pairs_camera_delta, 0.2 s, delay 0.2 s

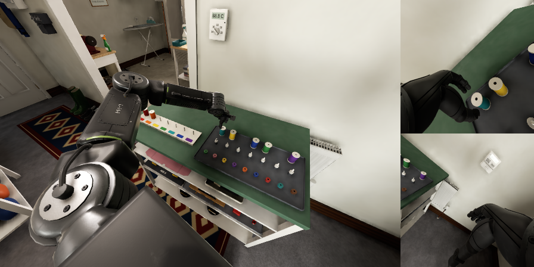R 535 256 138, 0 70 72, 61 -57 55, 81, tips 13 -10 103, 18 89 104, 3 90 105, -11 90 102, -24 88 86. L 120 -50 704, 0 70 72, -50 62 -60, 42, tips 13 -12 104, 20 -66 105, 6 -67 105, -8 -33 55, -18 -33 50. Base. Head 38 46. Camera 561, 0 -70 -72

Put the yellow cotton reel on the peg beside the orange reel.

R: position x=+1 y=+0 z=+0 rotation rx=+0.1 ry=+0.0 rz=+0.0 | L: position x=+58 y=+25 z=-4 rotation rx=+0.0 ry=+2.8 rz=+2.5 grip=+1 thumb thumb_x=+0 thumb_y=-1 thumb_z=+0 index index_x=+0 index_y=+0 index_z=+0 ring ring_x=+0 ring_y=-1 ring_z=-1 little little_x=+0 little_y=+0 little_z=-1 | base forward=+0 left=+0 turn_left=+0.0 | head pan=-0.2 tilt=+0.0
